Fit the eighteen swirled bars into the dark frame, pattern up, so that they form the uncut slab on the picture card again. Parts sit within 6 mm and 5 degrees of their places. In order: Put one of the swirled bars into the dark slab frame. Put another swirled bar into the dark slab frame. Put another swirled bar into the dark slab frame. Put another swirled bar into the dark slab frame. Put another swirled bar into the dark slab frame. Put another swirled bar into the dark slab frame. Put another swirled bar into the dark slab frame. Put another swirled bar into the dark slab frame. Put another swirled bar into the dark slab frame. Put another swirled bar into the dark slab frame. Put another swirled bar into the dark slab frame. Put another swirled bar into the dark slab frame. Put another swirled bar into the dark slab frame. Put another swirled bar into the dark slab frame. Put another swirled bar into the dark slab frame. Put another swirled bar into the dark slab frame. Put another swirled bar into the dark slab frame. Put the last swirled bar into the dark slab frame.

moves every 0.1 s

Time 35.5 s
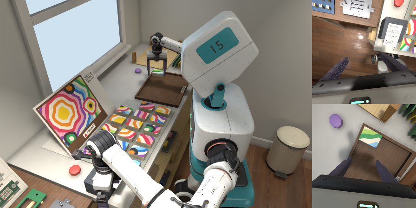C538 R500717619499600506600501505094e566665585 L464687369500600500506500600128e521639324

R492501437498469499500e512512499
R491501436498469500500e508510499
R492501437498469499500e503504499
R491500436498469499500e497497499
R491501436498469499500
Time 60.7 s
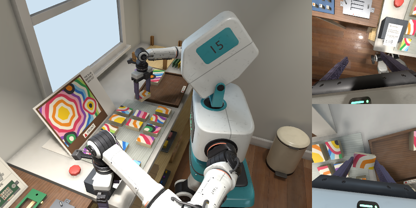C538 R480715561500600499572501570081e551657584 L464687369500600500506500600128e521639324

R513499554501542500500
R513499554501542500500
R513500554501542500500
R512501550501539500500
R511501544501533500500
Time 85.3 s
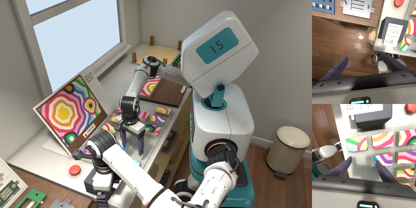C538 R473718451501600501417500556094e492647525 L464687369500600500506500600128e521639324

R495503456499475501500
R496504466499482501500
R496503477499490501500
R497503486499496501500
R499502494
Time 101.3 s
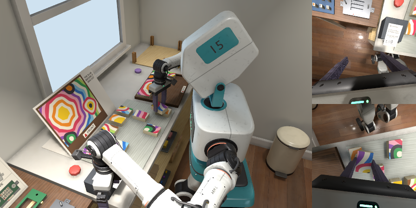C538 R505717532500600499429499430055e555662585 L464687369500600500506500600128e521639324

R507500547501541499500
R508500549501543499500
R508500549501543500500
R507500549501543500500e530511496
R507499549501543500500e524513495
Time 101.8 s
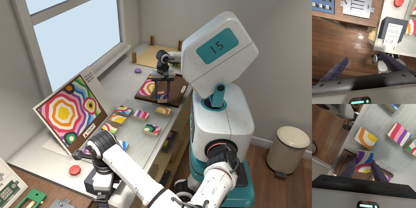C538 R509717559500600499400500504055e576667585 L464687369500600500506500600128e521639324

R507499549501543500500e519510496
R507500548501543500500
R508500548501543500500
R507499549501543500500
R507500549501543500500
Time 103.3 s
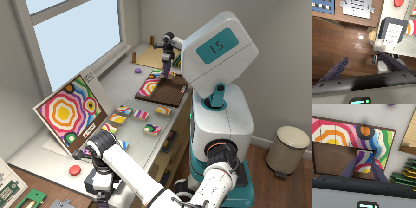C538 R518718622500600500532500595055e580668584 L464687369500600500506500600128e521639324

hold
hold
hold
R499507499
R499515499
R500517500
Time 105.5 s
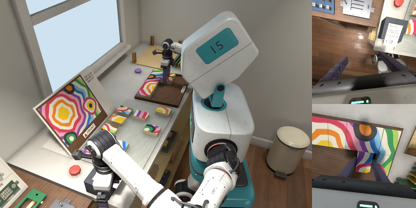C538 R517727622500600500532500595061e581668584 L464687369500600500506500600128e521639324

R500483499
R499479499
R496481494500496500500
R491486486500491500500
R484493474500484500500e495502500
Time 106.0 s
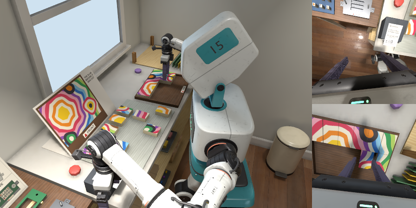C538 R515718619500600500525500597061e580668584 L464687369500600500506500600128e521639324

R477498462500478500511e494501501
R472499454500472500500e491499501
R469500449500469500500
R468500447499468500500
R468501447499467500500
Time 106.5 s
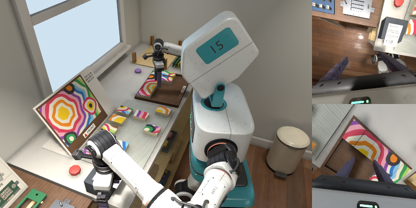C538 R500717594500600501473499596072e573667585 L464687369500600500506500600128e521639324

R468500447499467500500
R468500447499467500500
R468500447499467500500
R468500447499468500500
R468500447499468500500e458489493
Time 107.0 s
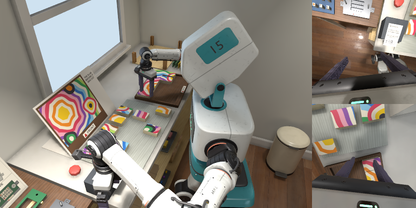C538 R483717565500600501422500562072e554663584 L464687369500600500506500600128e521639324

R468500447499467500500e456488490
R468499448500467501500e456490487
R468500447499468500500e454493483
R468500447499468500500e453492478
R468500447499468501500
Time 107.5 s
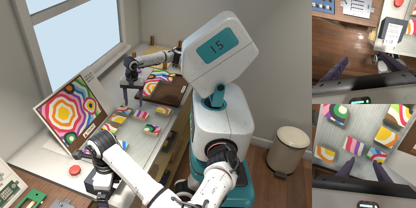C538 R466718535501600500400501504072e529657575 L464687369500600500506500600128e521639324

R468499448500468501500
R468500448500467500500
R468501447499467500500
R468501447499468501500
R468499448500468501500
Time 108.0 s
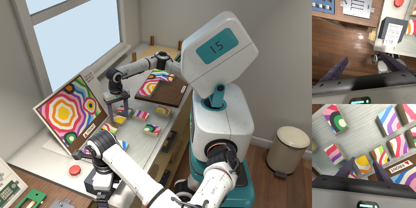C538 R449718506501600500417501445072e505656555 L464687369500600500506500600128e521639324

R469500448500468501500
R471501452499471501500
R473502458499475501500
R477502465500481501500
R482503472500487501500
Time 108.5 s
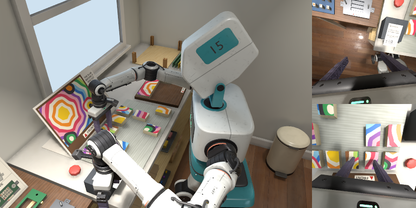C538 R434718481501600500454500411072e491656528 L464687369500600500506500600128e521639324

R488504482500493502500
R492503490500497502500
R496501496500499501500
hold
hold
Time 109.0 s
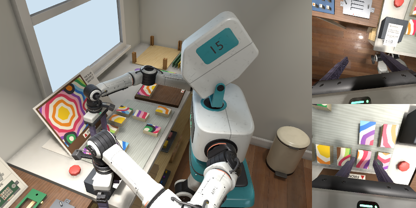C538 R431719475500600500461500408072e490657521 L464687369500600500506500600128e521639324

hold
hold
R499506501
R499513502500499500500
R500518502
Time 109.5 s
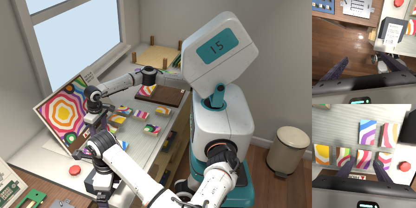C538 R430722476500600500461500408072e490659522 L464687369500600500506500600128e521639324

R500518501
R500513500
R500508500500500500460
R500504500500500500460
R500501500500500500460
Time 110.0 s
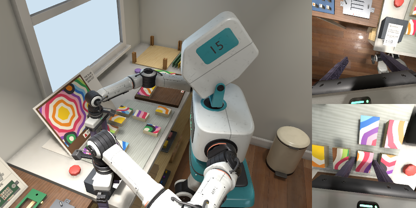C538 R430728476500600500462500408072e489662522 L464687369500600500506500600128e521639324

hold
R500499500500500500460
R500499500500500500490
R500499500500500500490
R500500499499500500490
hold
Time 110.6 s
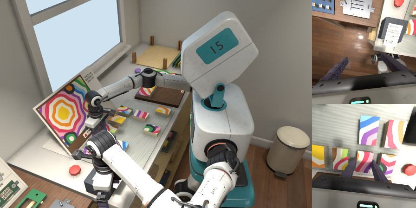C538 R430728476500600499462499408055e489662522 L464687369500600500506500600128e521639324

R500500500500500500500
hold
hold
hold
R500494500
R500487500
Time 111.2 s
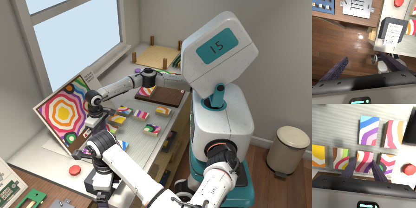C538 R430727476500600500462500408055e489661522 L464687369500600500506500600128e521639324

R502480502
R504477506500501500500
R509479515500505500500e506485518
R516485525500511499500
R523491535500519499500
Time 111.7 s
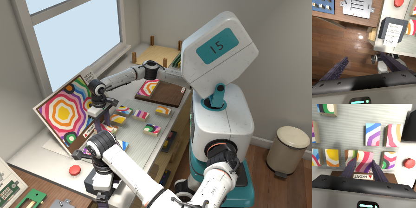C538 R435717484500600500451500413055e492655530 L464687369500600500506500600128e521639324

R528496543500527500500
R532499549500533500500
R534500552500537499500
R535500554500539498500
R536500554500540499500
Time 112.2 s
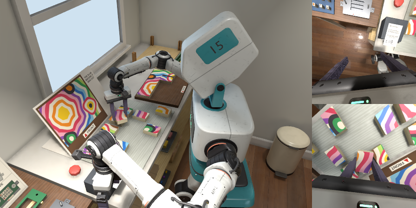C538 R453716512499600500408499462055e508655558 L464687369500600500506500600128e521639324

R536500554500540499500
R535500554500540499500
R535500554500540499500
R535500554500539499500
R535499554500539499500e552505523
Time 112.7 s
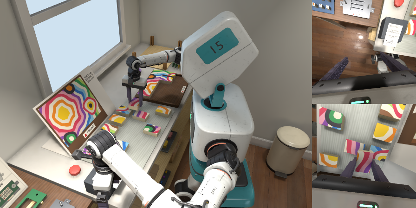C538 R472717541499600499407500536055e534658578 L464687369500600500506500600128e521639324

R535499554500539499500
R535500554500539499500
R535500554501539499500
R534500554501539500500
R534500553501539500500
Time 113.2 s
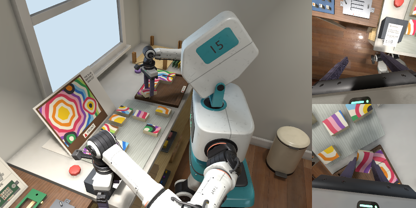C538 R491717571499600499456500590055e561663585 L464687369500600500506500600128e521639324

R535500554501539499500
R535499553500539499500
R532500549500535499500
R528501543501530500500e521508496
R523501536501522500500e515508497
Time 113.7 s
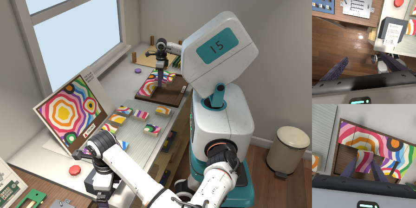C538 R508717598499600499520501598055e579668584 L464687369500600500506500600128e521639324

R518501528501515500500e509505498
R512502519501509499500
R507502512501504499500
R503501506
hold
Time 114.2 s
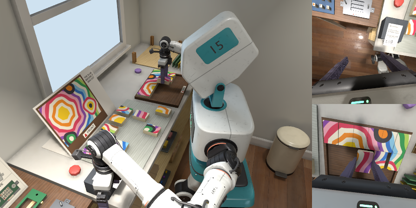C538 R513718606500600500531500595055e582669584 L464687369500600500506500600128e521639324

hold
hold
R499507499499500501500
R499514499
R500517499
R500516500
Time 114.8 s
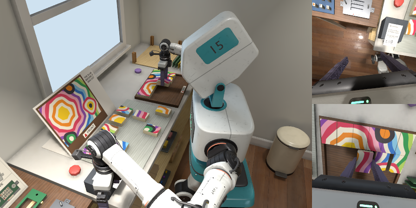C538 R512723605500600499531501595055e583670583 L464687369500600500506500600128e521639324

R500513501
R501509503
R501506505
R501504506
R501502506
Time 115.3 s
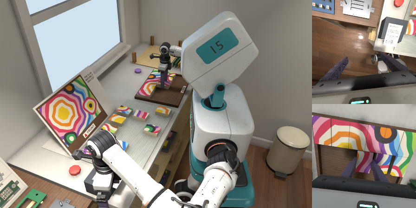C538 R513728607500600499531501595055e584669583 L464687369500600500506500600128e521639324

R501500506
R500500504
R500501502500500500510
R499501501500500500506
R499500500
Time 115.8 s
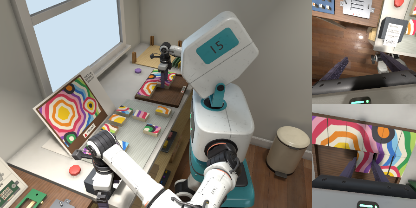C538 R513728609499600499531501595065e583669583 L464687369500600500506500600128e521639324

hold
hold
hold
hold
hold
R500495500
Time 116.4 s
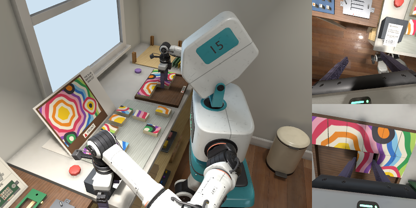C538 R513728609500600499531501595061e583669583 L464687369500600500506500600128e521639324

R500489499
R500482499
R500478498
R500481493
R499487484e501504499
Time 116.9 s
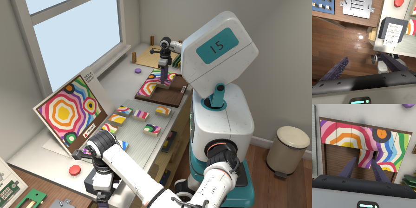C538 R513719606499600499531501595061e582669583 L464687369500600500506500600128e521639324

R498493470500501500500
R498498457500502500511
R499500448
R498500442500501499500
R497500439499502499500e496502501
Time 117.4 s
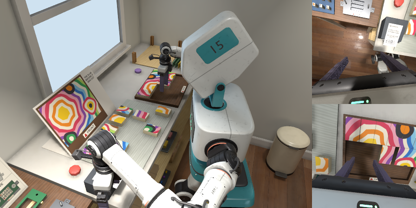C538 R512717580500600501534499594072e585670583 L464687369500600500506500600128e521639324

R497500439
R497500439499501500500
R498501439499501500500
R498501443499501500500
R498502450499501499500
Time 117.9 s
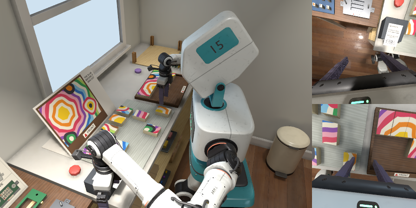C538 R511718549500600502536499593072e576667585 L464687369500600500506500600128e521639324

R498503458498501499500
R499504467498501500500
R499504477499501500500
R499503486
R499502493
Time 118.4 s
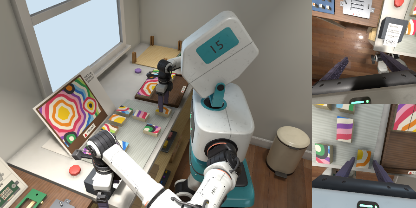C538 R511719535500600501537499593072e565664585 L464687369500600500506500600128e521639324

hold
hold
hold
R501506500499500500500
R501513500
R501517500
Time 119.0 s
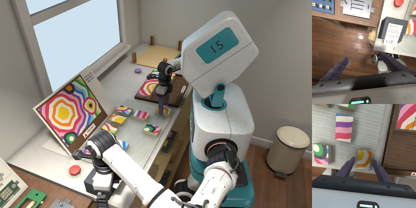C538 R511723535500600500537500593072e566665585 L464687369500600500506500600128e521639324

R500517500
R500513500
R500507500500500500460
R500503500500500501460
R500501500500500501460
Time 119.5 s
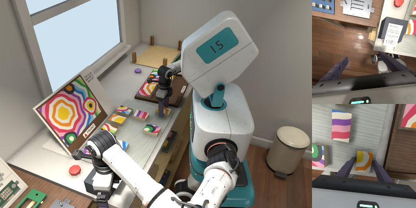C538 R511728535500600500537500593072e567665585 L464687369500600500506500600128e521639324

R500500500
R500500500500500500460
R500500500500500499490
R500500500499500499490
R500500500499500500490
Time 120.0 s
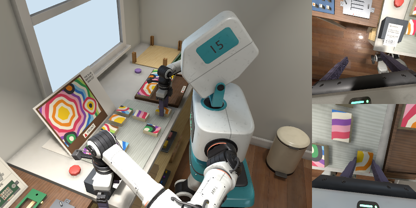C538 R511728535500600499537501593055e567665585 L464687369500600500506500600128e521639324

hold
hold
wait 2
R500495500
R500488500
R499481503
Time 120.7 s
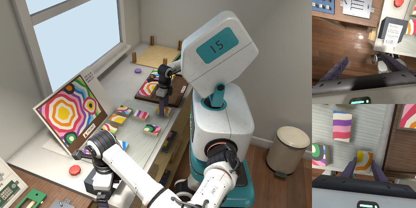C538 R511726535500600499537501593055e567665585 L464687369500600500506500600128e521639324

R499477507
R499479518
R499485529501499500500
R499492542e520508497
R498497553501498499500e522510496
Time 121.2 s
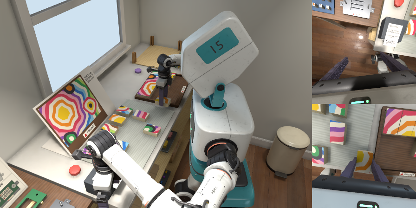C538 R510717548500600499536501593055e574667585 L464687369500600500506500600128e521639324

R498500561e521508497
R497500564501498500500e515506497
R498501560
R498501554502498500500
R498501546
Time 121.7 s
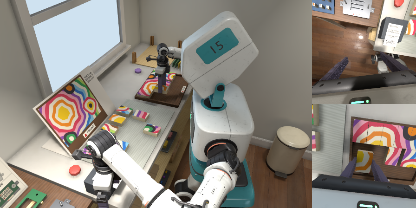C538 R509717580501600499533501594055e581669584 L464687369500600500506500600128e521639324

R498502536501499500500
R498502524501499500500
R499502515
R499500507
hold
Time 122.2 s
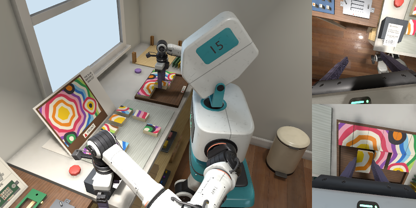C538 R508718592501600500532500595055e580669584 L464687369500600500506500600128e521639324

hold
R500500500
R500501500
R499507500
R499514500500499501500
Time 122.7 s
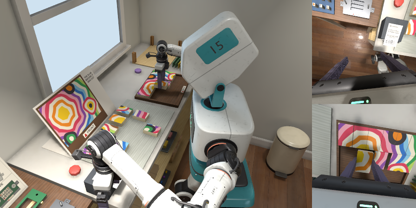C538 R508719592501600500532500595055e580669584 L464687369500600500506500600128e521639324

R500517500
R501516500
R500513501
R500510503
R501506505
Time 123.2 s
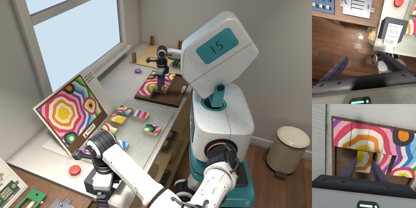C538 R508727593500600500531500595055e582669584 L464687369500600500506500600128e521639324

R501503506
R501502506
R501501506
R500501504
R499501502500500500510
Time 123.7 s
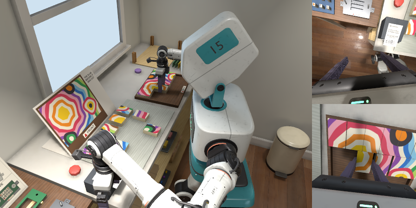C538 R509728596500600500531500595055e582669583 L464687369500600500506500600128e521639324

R499500501500500500506e498503500
hold
hold
hold
hold
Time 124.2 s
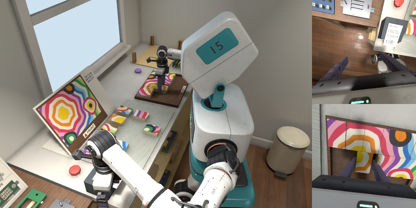C538 R508728596500600500531500595061e582669584 L464687369500600500506500600128e521639324

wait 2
R500496499
R500490499
R500482499
R499478499500499500500
R496481496500495500500
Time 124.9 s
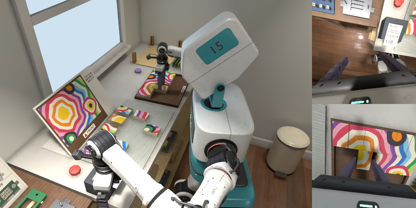C538 R508721595500600500530500595061e581669584 L464687369500600500506500600128e521639324

R492487491500489500500
R485493481500479500500
R478497472500470500511
R474500466500463500500
R471500464500459500500
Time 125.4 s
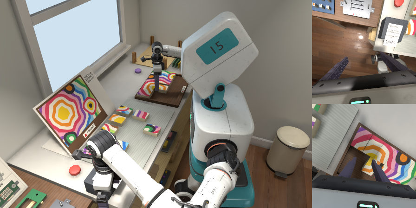C538 R499718584500600500486500599061e573667585 L464687369500600500506500600128e521639324

R470500462500457500500
R470500462500457500500
R470500462500457500500e466490497
R471500462499457500500e465489496
R470500462499457500500e464490494
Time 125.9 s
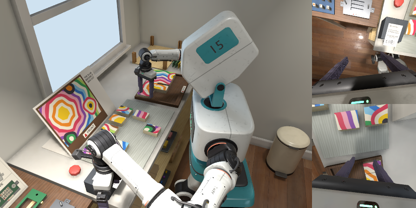C538 R483718562500600500417500556072e554662584 L464687369500600500506500600128e521639324

R470500462500457500500e461491491
R470499462500457500500e462491489
R471500462499457500500e463493487
R471501462499457500500e462495484
R470500462500457501500e462494481
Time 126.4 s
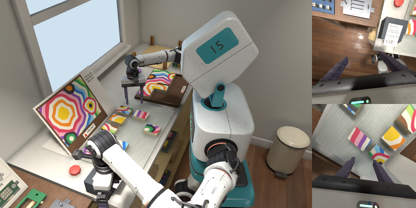C538 R467718541501600500403501478072e532657577 L464687369500600500506500600128e521639324

R470500462500457501500e462495478
R471500463499458500500e465497477
R473501465499462500500e468498476
R475501469500467501500
R480503475500474501500
